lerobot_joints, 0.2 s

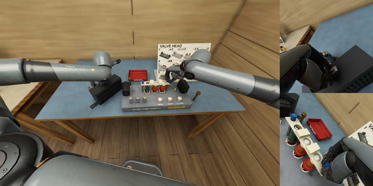R joints 72 65 -71 111 72 -50 28, 614 -90 953, 1 -1 -100, 77 63 0, 4, tips 17 39 122, 25 58 123, 6 61 124, -14 43 57. L joints 80 86 -92 124 57 -86 121, 552 337 938, 1 0 -100, -51 -86 0, 15, tips 18 -31 123, 25 -63 124, 6 -62 125, -14 -43 56. Torso joints 605. Camera 127 15 1357, 65 12 -75, 19 -98 0
{"right_j1.pos": 72.3, "right_j2.pos": 65.0, "right_j3.pos": -71.4, "right_j4.pos": 110.8, "right_j5.pos": 72.1, "right_j6.pos": -50.3, "right_j7.pos": 28.2, "right_grip.pos": 5, "right_thumb_x.pos": 17.0, "right_thumb_y.pos": 38.7, "right_thumb_z.pos": 121.8, "right_index_x.pos": 24.6, "right_index_y.pos": 58.4, "right_index_z.pos": 123.5, "right_middle_x.pos": 5.6, "right_middle_y.pos": 60.6, "right_middle_z.pos": 123.7, "right_ring_x.pos": -13.5, "right_ring_y.pos": 42.6, "right_ring_z.pos": 57.0, "left_j1.pos": 80.4, "left_j2.pos": 86.4, "left_j3.pos": -91.6, "left_j4.pos": 124.3, "left_j5.pos": 57.2, "left_j6.pos": -85.8, "left_j7.pos": 120.7, "left_grip.pos": 16, "left_thumb_x.pos": 17.7, "left_thumb_y.pos": -31.1, "left_thumb_z.pos": 123.3, "left_index_x.pos": 25.0, "left_index_y.pos": -63.0, "left_index_z.pos": 124.3, "left_middle_x.pos": 5.6, "left_middle_y.pos": -62.2, "left_middle_z.pos": 124.7, "left_ring_x.pos": -13.6, "left_ring_y.pos": -43.0, "left_ring_z.pos": 56.3, "t1.pos": 604.9}

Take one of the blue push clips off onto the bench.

{"right_j1.pos": 72.9, "right_j2.pos": 65.2, "right_j3.pos": -70.9, "right_j4.pos": 110.7, "right_j5.pos": 73.1, "right_j6.pos": -51.0, "right_j7.pos": 27.7, "right_grip.pos": 0, "right_thumb_x.pos": 21.6, "right_thumb_y.pos": 68.0, "right_thumb_z.pos": 106.9, "right_index_x.pos": 23.6, "right_index_y.pos": 42.4, "right_index_z.pos": 116.3, "right_middle_x.pos": 5.6, "right_middle_y.pos": 44.5, "right_middle_z.pos": 115.2, "right_ring_x.pos": -13.5, "right_ring_y.pos": 42.6, "right_ring_z.pos": 56.5, "left_j1.pos": 80.5, "left_j2.pos": 86.4, "left_j3.pos": -91.4, "left_j4.pos": 124.3, "left_j5.pos": 57.4, "left_j6.pos": -86.0, "left_j7.pos": 120.5, "left_grip.pos": 26, "left_thumb_x.pos": 17.6, "left_thumb_y.pos": -25.1, "left_thumb_z.pos": 122.9, "left_index_x.pos": 25.5, "left_index_y.pos": -69.6, "left_index_z.pos": 124.4, "left_middle_x.pos": 5.6, "left_middle_y.pos": -68.2, "left_middle_z.pos": 124.3, "left_ring_x.pos": -13.6, "left_ring_y.pos": -42.5, "left_ring_z.pos": 59.3, "t1.pos": 605.1}
